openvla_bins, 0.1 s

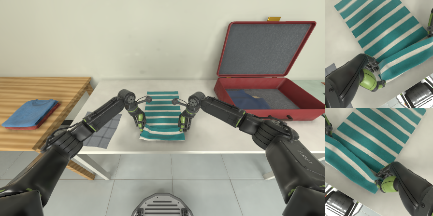R 111 131 681, -16 98 16, -8 -17 98, 0, tips 18 47 122, 24 57 126, 3 51 124, -13 48 122, -28 50 109. L -115 118 679, 15 98 16, -10 17 -98, 37, tips 15 -21 125, 21 -72 125, 4 -73 125, -12 -73 122, -28 -75 109. Base. Head 0 46. Camera 626, 0 -69 -72

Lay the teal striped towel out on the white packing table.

128 128 128 128 128 128 0 128 128 128 128 128 128 128 128 128 128 128 128 128 128 128 127 127 128 128 128 128 119 128 129 128 128 127 128 128 127 128 128 127 128 128 127 128 128 128 128 128 128
